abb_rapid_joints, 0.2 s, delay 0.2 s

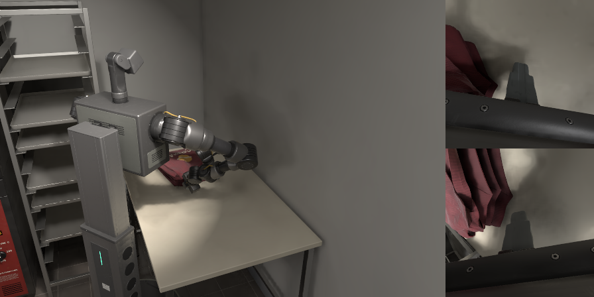R joints 59 34 -123 114 10 -42 -37, 404 -73 31, 42 54 -73, -24 -71 -66, 0. L joints 59 -17 -87 42 -45 -37 -87, 583 -158 34, 40 -20 -89, -57 -82 -7, 0. Torso joints 860. Base. Camera -1003 -1076 1079, 79 44 -43, 49 -87 1
T_ROB_R: MoveAbsJ [58.8,34.1,-122.9,114.4,9.8,-42.2,-37.0], vmax, fine, tool0;
T_ROB_R: g_MoveTo 0.0;
T_ROB_L: MoveAbsJ [59.5,-17.5,-87.1,41.6,-44.9,-37.0,-87.4], vmax, fine, tool0;
T_ROB_L: g_MoveTo 0.0;
Set_torso [860.0];
Set_base [0.0,0.0,0.0];

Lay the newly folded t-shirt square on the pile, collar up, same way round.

T_ROB_R: MoveAbsJ [59.0,33.5,-122.6,114.0,9.2,-42.4,-36.3], vmax, fine, tool0;
T_ROB_R: g_MoveTo 0.4;
T_ROB_L: MoveAbsJ [59.5,-17.0,-87.1,42.1,-44.9,-37.0,-87.4], vmax, fine, tool0;
T_ROB_L: g_MoveTo 0.3;
